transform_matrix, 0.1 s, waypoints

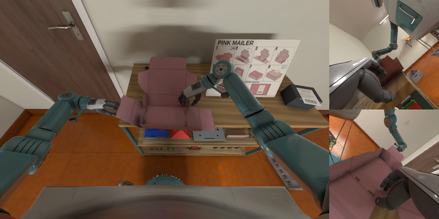R 513 -124 825, 0 0 -100, -3 100 0, 30, tips 15 24 124, 21 69 125, 4 69 125. L 475 248 798, -2 -67 -74, 2 74 -67, 50, tips 15 -14 124, 21 -79 126, 4 -80 125. Base. Head 0 56. Camera 160 0 1299, 56 0 -83, 0 -100 0
right matrix: -1.000 -0.031 -0.001 0.513 -0.031 1.000 0.000 -0.124 0.001 0.000 -1.000 0.825; gripper: 0.030; thumb: 0.015 0.024 0.124; index: 0.021 0.069 0.125; middle: 0.004 0.069 0.125
left matrix: -1.000 0.024 -0.020 0.475 0.031 0.741 -0.671 0.248 -0.001 -0.671 -0.741 0.798; gripper: 0.050; thumb: 0.015 -0.014 0.124; index: 0.021 -0.079 0.126; middle: 0.004 -0.080 0.125
base: 0.000 0.000 0.000
head: 0.001 0.979

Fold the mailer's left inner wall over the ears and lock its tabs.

right matrix: -1.000 -0.030 0.001 0.514 -0.030 1.000 0.000 -0.124 -0.001 0.000 -1.000 0.816
left matrix: -1.000 0.025 -0.020 0.475 0.031 0.735 -0.677 0.249 -0.002 -0.677 -0.736 0.798; thumb: 0.015 -0.015 0.124; index: 0.021 -0.081 0.126
base: 0.000 0.001 0.000
head: 0.002 0.977
